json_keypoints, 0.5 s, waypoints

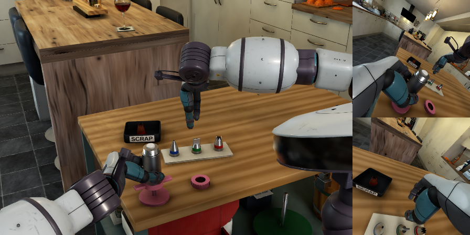R 900 -103 96, 1 0 -100, 87 -49 1, 36, tips 21 29 153, 30 86 155, 5 86 155. L 695 107 85, 22 -86 -46, -97 -25 0, 39, tips 21 -26 153, 30 -85 155, 6 -86 154. Camera -120 368 647, 83 -34 -44, -39 -92 -3
{"right": {"points": [899.1, -102.8, 215.6, 875.7, -89.1, 95.4, 925.0, -116.7, 95.9], "thumb": [21.0, 29.3, 153.2], "index": [30.1, 86.4, 155.1], "middle": [5.4, 86.0, 154.5]}, "left": {"points": [668.6, 209.7, 140.5, 667.0, 99.5, 84.8, 723.9, 114.4, 84.6], "thumb": [21.4, -25.9, 153.2], "index": [29.6, -84.9, 154.8], "middle": [6.1, -85.5, 154.1]}}

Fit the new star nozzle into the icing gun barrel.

{"right": {"points": [832.1, -172.5, 208.1, 804.6, -165.3, 88.1, 859.6, -179.5, 88.1], "thumb": [21.1, 28.7, 153.2], "index": [30.1, 86.5, 155.0], "middle": [5.5, 86.0, 154.5]}, "left": {"points": [668.7, 210.1, 140.2, 674.5, 101.8, 84.6, 716.7, 112.9, 84.4], "thumb": [24.0, -58.0, 144.2], "index": [29.1, -63.8, 148.7], "middle": [6.5, -74.5, 150.9]}}
